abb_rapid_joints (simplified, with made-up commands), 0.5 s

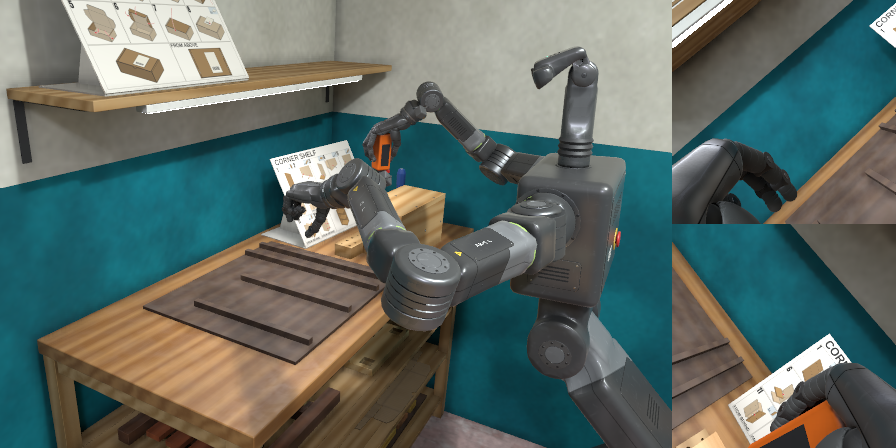R joints 79 45 -40 96 65 -89 15, 561 -245 310, 13 -1 -99, 92 37 12, 33, tips -6 21 121, 21 64 124, 6 74 125, -13 67 122, -28 68 109. L joints 86 77 -68 126 58 -52 44, 493 272 273, 41 -11 -90, -87 23 -43, 38, tips 15 -20 124, 24 -73 125, 6 -73 125, -10 -40 66, -21 -39 60. Torso joints 264. Base. Camera -141 1244 689, 46 -82 -34, -86 -50 3
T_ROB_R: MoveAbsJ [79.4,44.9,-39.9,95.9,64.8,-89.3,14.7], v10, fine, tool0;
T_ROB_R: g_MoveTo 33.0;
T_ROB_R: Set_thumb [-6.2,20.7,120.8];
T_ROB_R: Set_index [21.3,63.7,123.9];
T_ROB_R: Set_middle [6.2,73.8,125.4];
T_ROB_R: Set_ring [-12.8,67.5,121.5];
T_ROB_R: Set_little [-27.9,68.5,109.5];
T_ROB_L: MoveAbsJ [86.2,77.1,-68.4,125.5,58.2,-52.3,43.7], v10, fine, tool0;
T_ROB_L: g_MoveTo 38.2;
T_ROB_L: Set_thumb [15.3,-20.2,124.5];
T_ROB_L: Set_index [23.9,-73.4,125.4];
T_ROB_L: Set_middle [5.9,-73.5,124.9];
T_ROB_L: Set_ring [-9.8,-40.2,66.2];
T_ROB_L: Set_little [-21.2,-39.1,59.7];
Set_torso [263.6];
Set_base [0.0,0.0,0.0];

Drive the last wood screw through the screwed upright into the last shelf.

T_ROB_R: MoveAbsJ [86.2,42.2,-40.3,90.4,64.7,-95.4,16.1], v80, fine, tool0;
T_ROB_R: g_MoveTo 21.0;
T_ROB_R: Set_thumb [14.3,48.2,116.2];
T_ROB_R: Set_index [20.4,55.2,121.6];
T_ROB_R: Set_middle [4.9,63.8,123.0];
T_ROB_R: Set_ring [-12.2,64.1,120.8];
T_ROB_R: Set_little [-27.8,68.4,109.4];
T_ROB_L: MoveAbsJ [86.2,77.4,-68.3,125.7,58.4,-52.2,43.6], v20, fine, tool0;
T_ROB_L: g_MoveTo 38.4;
T_ROB_L: Set_thumb [15.4,-20.2,124.5];
T_ROB_L: Set_index [23.9,-73.6,125.4];
T_ROB_L: Set_ring [-9.9,-40.2,66.8];
T_ROB_L: Set_little [-20.5,-38.6,59.8];
